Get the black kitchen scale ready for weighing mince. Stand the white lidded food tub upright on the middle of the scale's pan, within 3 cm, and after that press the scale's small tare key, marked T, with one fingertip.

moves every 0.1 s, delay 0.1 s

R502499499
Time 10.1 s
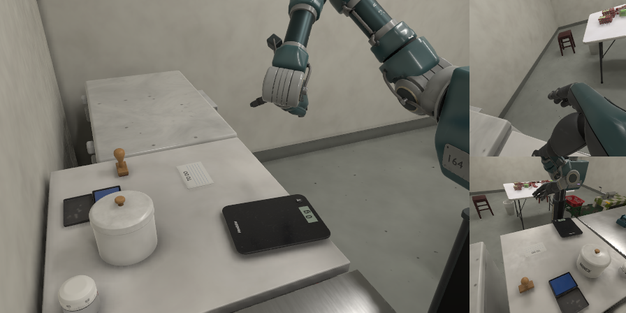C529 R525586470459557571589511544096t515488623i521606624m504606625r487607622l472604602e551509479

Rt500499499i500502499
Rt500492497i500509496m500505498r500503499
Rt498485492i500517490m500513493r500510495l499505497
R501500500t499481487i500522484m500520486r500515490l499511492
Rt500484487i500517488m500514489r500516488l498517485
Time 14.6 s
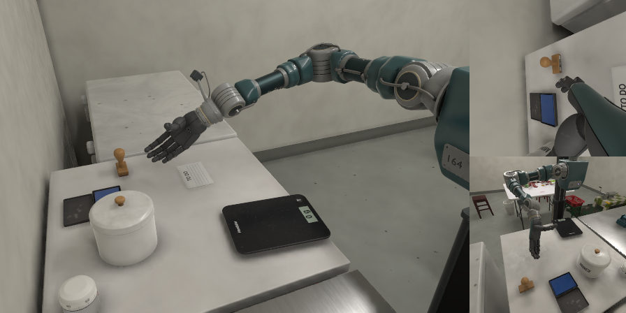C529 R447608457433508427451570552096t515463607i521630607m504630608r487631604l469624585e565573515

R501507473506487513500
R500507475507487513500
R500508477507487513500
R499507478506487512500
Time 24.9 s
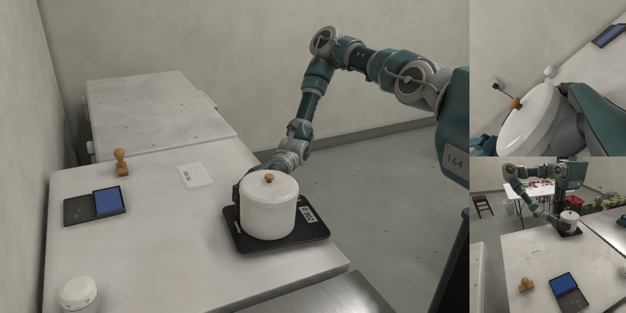C529 R517623421507511401400499493096t515481619i521613619m504614621r487612619l472607600e570562517

Rt500499499i500501499m500501499r500501499l500501499
Rt500499499i500502499m500502499r500502499l500502499
Rt498498499i500502498m500502498r500502499l500503498
Rt500498499i500502498m500503498r500503498l500503498
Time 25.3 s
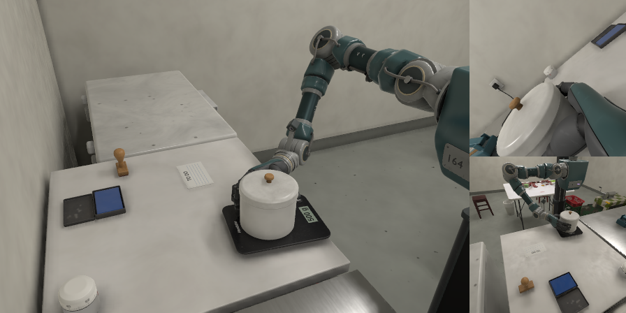C529 R517623421507511401400499493096t515479618i521616618m503615620r487613618l472609599e570562517

Rt500492495i500507494m500508494r500510493l500507494
Rt501491494i500509494m500509494l499511490
Rt499493495r500508494l499510491
Rt500496497r500505496
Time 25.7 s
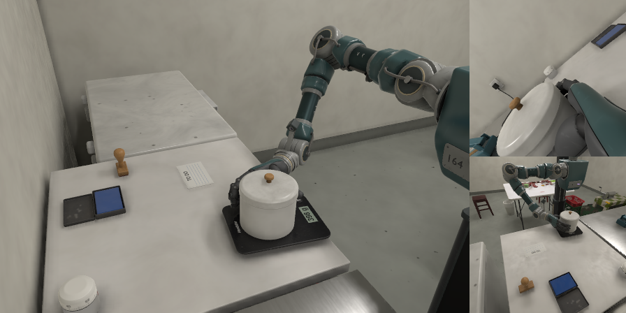C529 R517623421507511401400499493096t515470613i521624612m503624614r487623611l471618591e570562517

hold
hold
R501500504501500499500m501500499
R501502513
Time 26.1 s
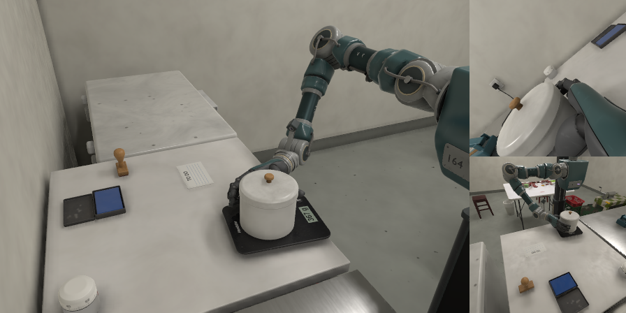C529 R517623421507511401400499493096t515468611i521625611m503625613r487627608l471621588e570562517

R501501524503499500500
R501496533505498503500
R502490535509497507500
R504487530512496510500
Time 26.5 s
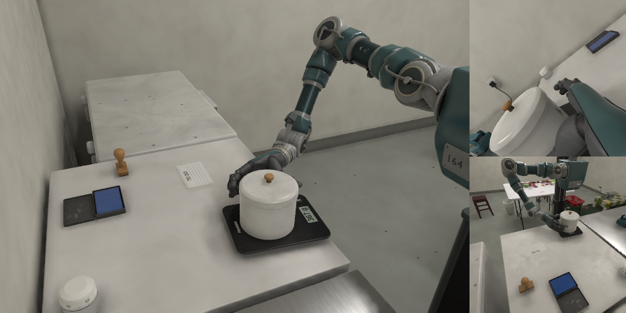C529 R518622434509519402401496490096t515468611i521625611m504625612r487627608l471621588e573552518

R505486524514496511500
R506485520514495511500
R507484518513496510500
R509483516510496508500
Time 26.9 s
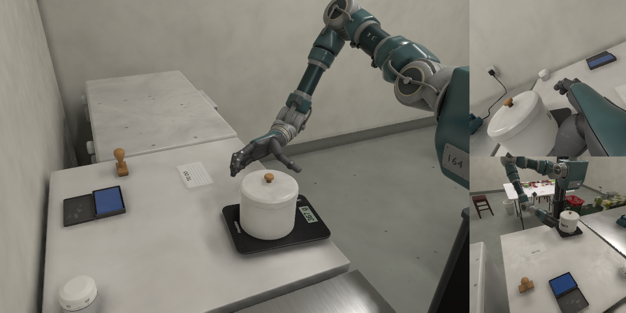C529 R520618442511537408403485483096t515468611i521625611m504625612r487627608l471621588e577542517

R508486511507497506500
R505492505
hold
hold
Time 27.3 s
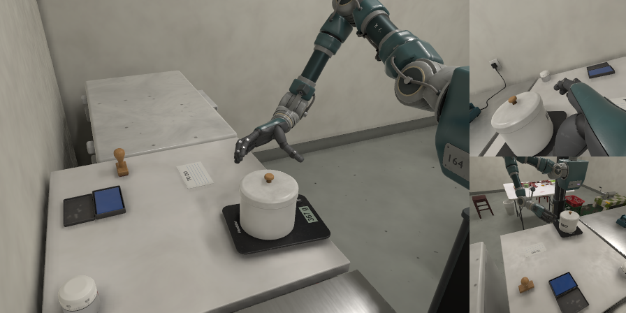C529 R522613447511545412404481478096t515468611i521625611m504625612r487627608l471621588e581532515

R500500499
hold
hold
R500500499
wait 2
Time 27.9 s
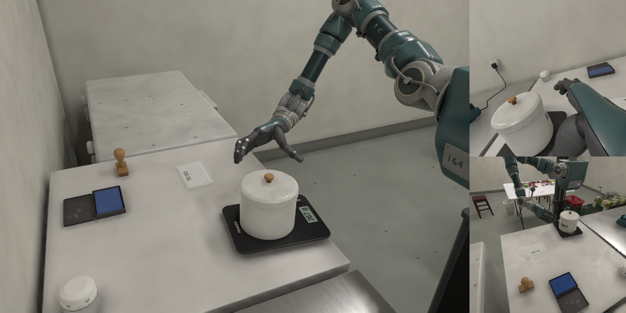C529 R522614447511545411404481478096t515468611i521625611m504625612r487627608l471621588e581533515

R501500499
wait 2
Rt514508504i501503498m500502500
Rt546537507i502508495m500505500r500503499l499501499
Rt563569495i504511492m500518497r498509496l496501498
Rt549593473i504513490m500522493r497512494l493500500
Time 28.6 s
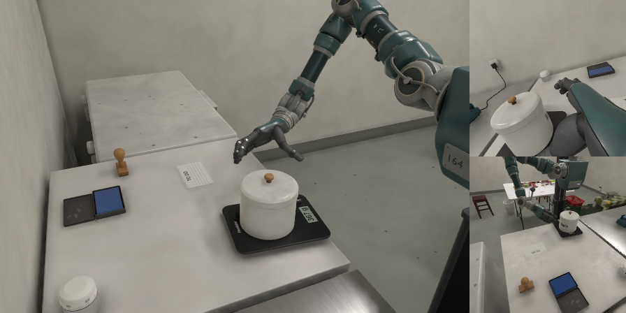C529 R522614447511545411404481479096t548489618i523631608m504630612r487629608l470621588e581533515

Rt505595459m500518491r496514491l492499501
Rt478568466i502506494l493502496
Rt479531485
Rt490507499i498494506m500495505r499499500
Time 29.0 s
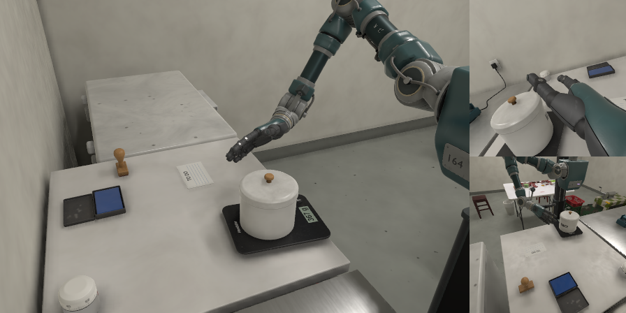C529 R522614446511545411404481479042t574590579i526642599m504652603r483644598l462620589e581533515

Rt493490509i491465526m499459522r500479515l500496503
Rt485476513i490431530m500412510r503434520l504464516
Rt474463508i494423518m502405471r507405488l513429500
Rt466457497i499443502m503439451r507424454l515428469
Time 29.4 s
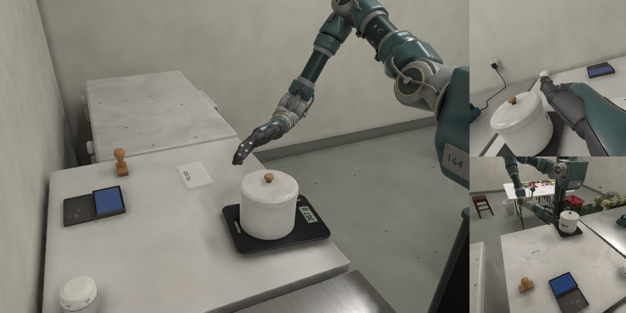C529 R522614446511545411404481479003t557588586i518608623m503604625r483616616l462610598e581533515

Rt474470492m502480467l507459458
Rt485483494i500495499l505490471
Ri500498500m500500495r500499493l503500490
R502500499501500500500t498499498r500500495l501501496
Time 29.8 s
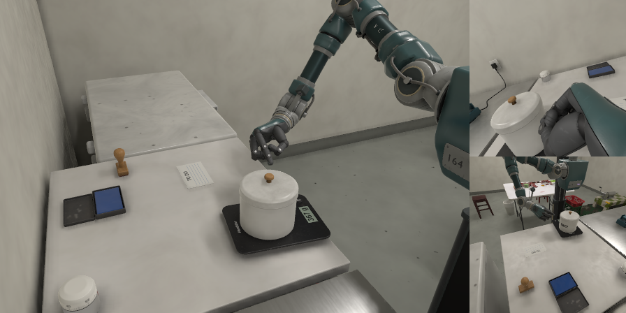C529 R522614447511545411404481479000t524545584i517550625m506543579r490540571l477538564e581533515

R508506496503499502500t499499498
R516513493506498505500i500499500
R524517491509497508500i500499500
R527517490511497509500
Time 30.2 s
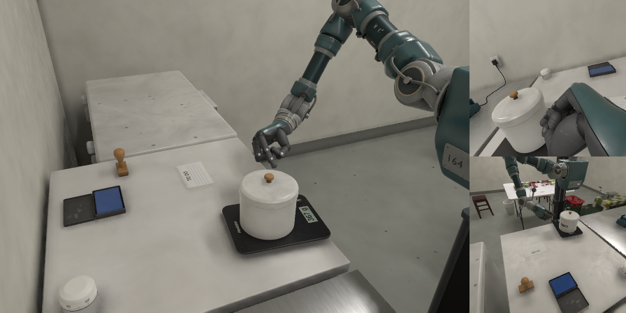C529 R524616445511549413405479477000t522544581i517548625m506544575r490540566l478539560e581533515

R528516489512496510500
R526516490512496509500
R522519491510497507500
R517521492507498505500
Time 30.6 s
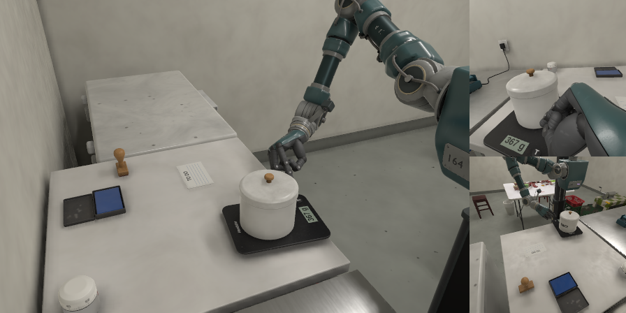C529 R535624442507563423410472468000t521544580i517547624m506544575r490540566l478539560e584534516

R510520493503498503500
R504516495
R500510497
R500504498501500500500
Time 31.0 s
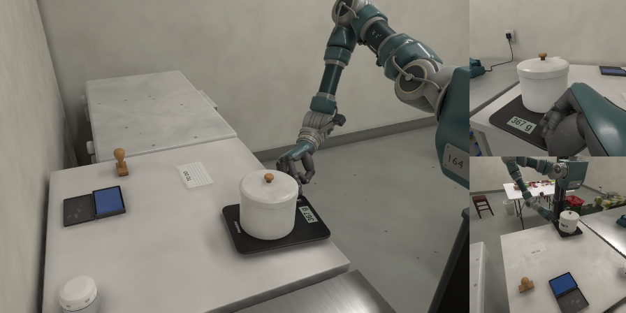C529 R539632439506568427412469464000t521544580i517547624m506544575r490540566l478539560e582539518

R501500499
hold
hold
hold
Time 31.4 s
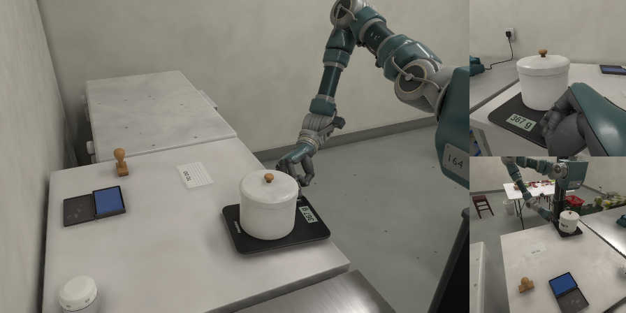C529 R539633439506569428412470464000t521544580i517547624m506544575r490540566l478539560e582540518

R500501500
R500502501
R500504502
R500505502
R500506500
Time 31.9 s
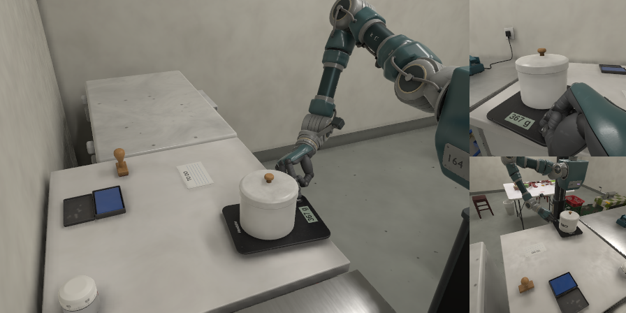C529 R539634440506569428412470464000t521544580i517547624m506544575r490540566l478539560e582541518

R500506499
R501506499
R501506499i500501500
R501507499
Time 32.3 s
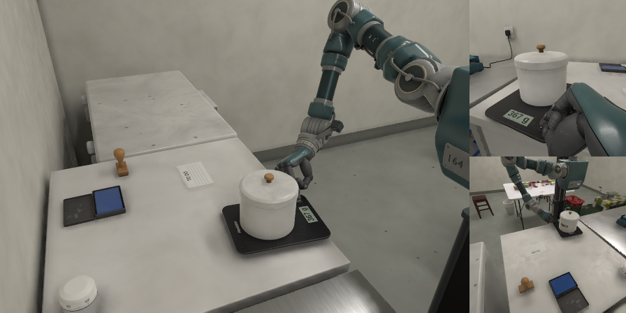C529 R539636440505568427412469464000t521544580i517547624m506544575r490540566l478539560e580543518

R501500499500500500500
R501499499i499502501
hold
hold
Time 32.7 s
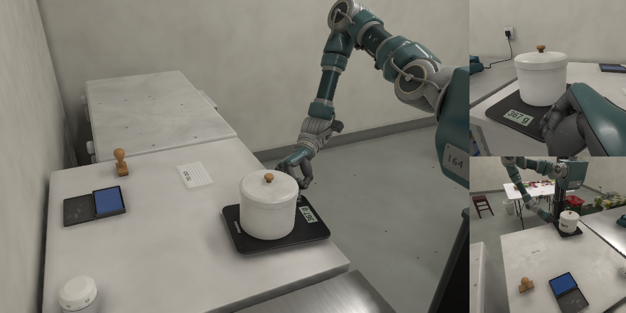C529 R539636440505568427412469464000t521544580i517546624m506544575r490540566l478539560e581543518

Ri499503501
hold
R501498499
R502488501
R504477504500501499500
R508468510499502498500i500499500
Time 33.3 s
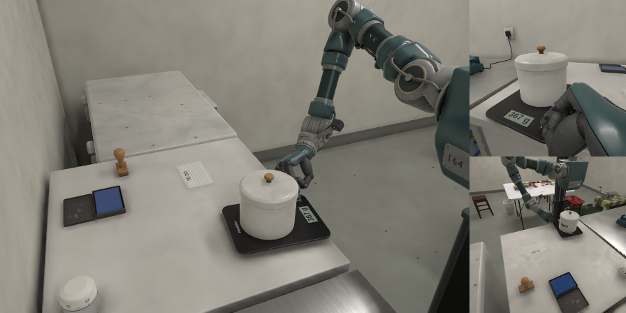C529 R539634441506568427412469464000t521544580i517549625m506544575r490540566l478539560e581541518

R512465516498504496500
R516468521496505493500
R517474522495506492500
R515481521496505493500
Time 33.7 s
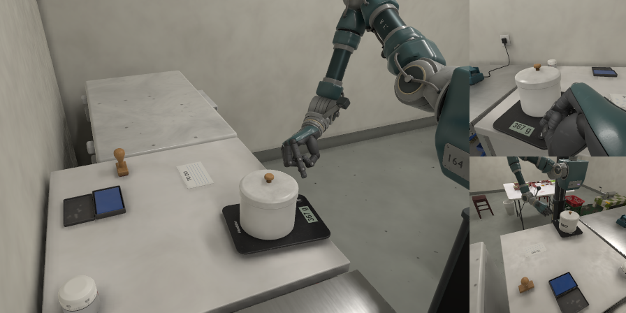C529 R543621447506566425409473470000t521544580i517548625m506544575r490540566l478539560e589525513

R512487517497503495500
R507493509
hold
hold
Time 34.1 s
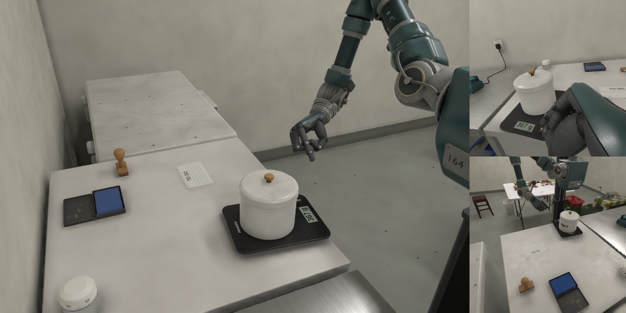C529 R548615454506562422405479475000t521544580i517548625m506544575r490540566l478539560e591516508

R500500499
hold
hold
Rt499500510i499510503m500500505r500500501
Rt497490531i499528504m499504522r500499516l501498506
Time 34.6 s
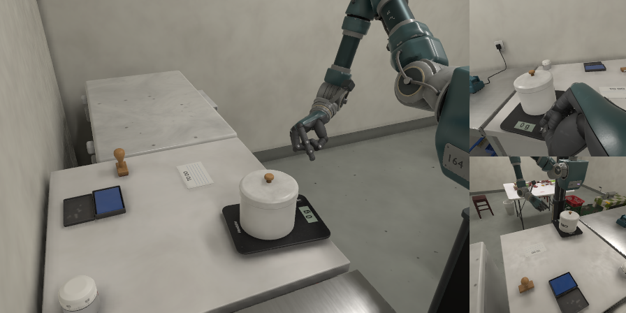C529 R548615454507562422406479475000t521544580i517548625m506544575r490540566l478539560e591516508

Rt495465542i500546501m498526542r498514542l500502529
Rt495447530i503544497m498551543r497544552l497528546
Rt497459512i505530495m499556525r497559536l491557537
Rt499477499i504513497m500532506r499550512l495561511
